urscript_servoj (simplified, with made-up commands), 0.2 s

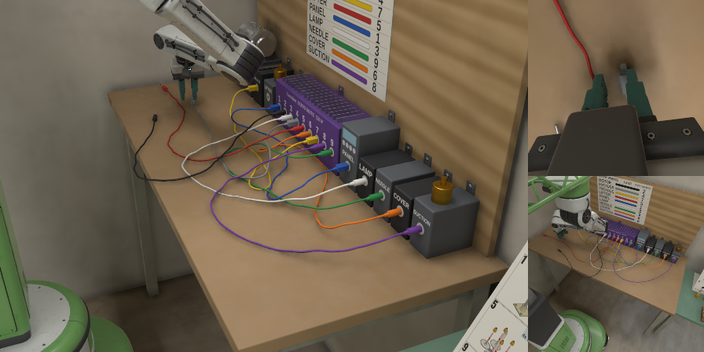R joints 1 46 -105 110 38 -81 31, 551 424 872, 3 24 -97, 99 -12 0, 27. Torso joints 552. Base. Camera 121 -1336 1553, 32 82 -48, 93 -37 -2
servoj([0.0158, 0.8100, -1.8305, 1.9129, 0.6560, -1.4142, 0.5330])
rq_move(183)
set_torso([0.552])
set_base([0.000, 0.000, 0.0000])

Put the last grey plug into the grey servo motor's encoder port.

servoj([0.0198, 0.8123, -1.8279, 1.9049, 0.6616, -1.4082, 0.5228])
rq_move(182)
